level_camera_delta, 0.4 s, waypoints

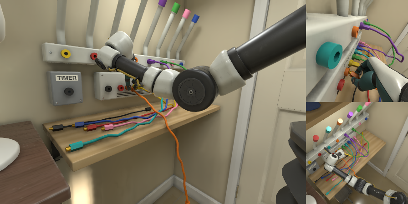R -98 79 675, -27 89 36, 74 -5 67, 1, tips 20 40 123, 17 65 127, 7 46 62, -10 44 56, -22 42 51. Base. Camera 979, 1 20 98, 100 -3 0

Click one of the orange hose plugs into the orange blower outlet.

R498499503500500500499t504535479i506460480m500500500r500499501l500500500 B500500500
